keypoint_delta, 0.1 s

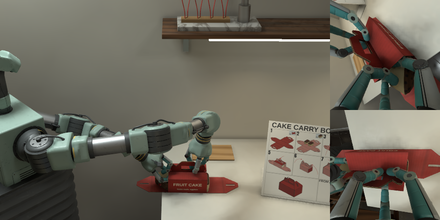R 119 1017 1369, -16 98 10, 81 19 -55, 10, tips 0 -13 147, 11 6 146, -12 7 147. L 26 1037 1366, 74 66 13, -23 43 -87, 25, tips 0 19 136, -17 10 108, -20 -11 147. Base. Camera 1102, 0 48 88, 100 0 0

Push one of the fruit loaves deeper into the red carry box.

R501502500498500502505502497t500500500i501503501m503502500 L501502501499501497501497504t500501499i500500500m500500500 B507495500
